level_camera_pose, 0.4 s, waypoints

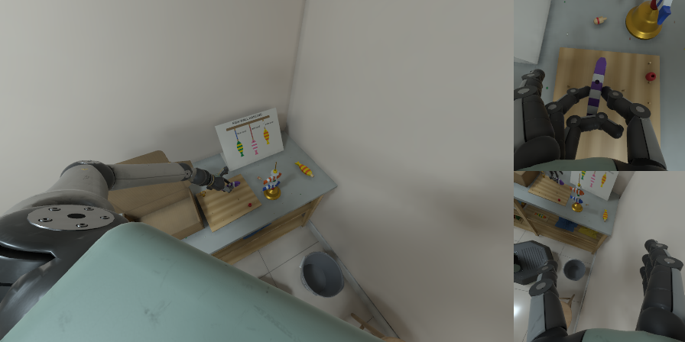R 569 338 76, -34 65 68, 66 -35 66, 126, tips 0 -75 145, 23 74 147, 0 74 147, -23 74 147. L -148 796 523, 49 81 32, 53 1 -85, 12, tips 0 10 145, 23 -84 142, 0 -19 145, -23 22 97. Base. Head 23 52. Camera 887, 0 78 62, 100 0 0
R642584269466565568566465566126t500500500i500500500m500500500r500500500 L463699381549581532553501415012t500500500i500500500m500500500r500500500 B500500500 E500500

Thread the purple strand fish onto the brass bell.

R642585269466565568566465566126 L477673376542586529550504414000t500492497m500509497
